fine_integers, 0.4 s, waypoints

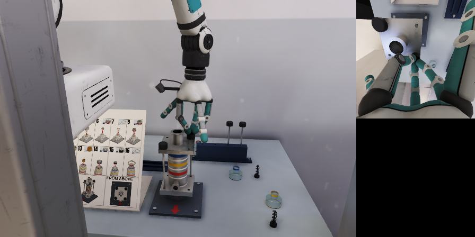R 415 -242 223, -5 5 -100, 60 -80 -7, 4, tips 0 -12 147, 113 -37 129, 6 6 146, -7 6 146, -113 -37 129. Base. Camera -326 -287 520, 94 11 -34, 11 -99 -1
41507,-24226,22261,-29245,-9737,491,356,0,-1180,14749,11310,-3665,12886,622,580,14573,-662,616,14584,-11272,-3679,12923,0,0,0

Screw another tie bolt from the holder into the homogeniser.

41435,-24058,21296,-30697,3661,987,1046,0,-963,14639,11371,-3743,12832,183,1527,14780,-662,1316,14884,-11284,-3649,12909,2,10,2
